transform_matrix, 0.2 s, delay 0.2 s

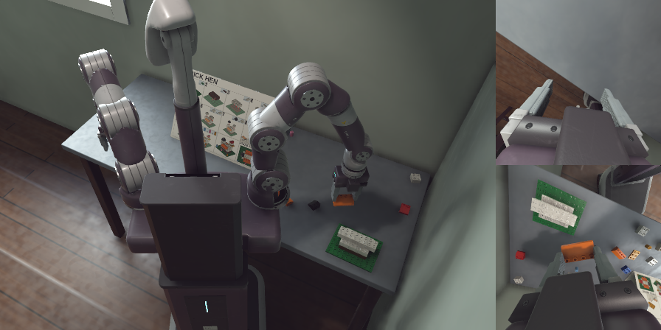R 81 -430 199, 1 1 -100, -5 100 1, 56. L 392 359 100, 0 0 -100, 0 -100 0, 94. Base. Camera -713 -119 1252, 66 -1 -75, -1 -100 0
right matrix: -0.999 -0.053 0.008 0.081 -0.053 0.999 0.010 -0.430 -0.009 0.009 -1.000 0.199; gripper: 0.056
left matrix: 1.000 0.000 -0.002 0.392 0.000 -1.000 -0.002 0.359 -0.002 0.002 -1.000 0.100; gripper: 0.094
base: 0.000 0.000 0.000

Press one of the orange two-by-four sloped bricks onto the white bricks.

right matrix: -0.966 0.259 -0.005 0.027 0.259 0.966 -0.001 -0.452 0.005 -0.002 -1.000 0.157; gripper: 0.046
left matrix: 1.000 0.000 -0.002 0.392 0.000 -1.000 -0.001 0.359 -0.002 0.001 -1.000 0.100
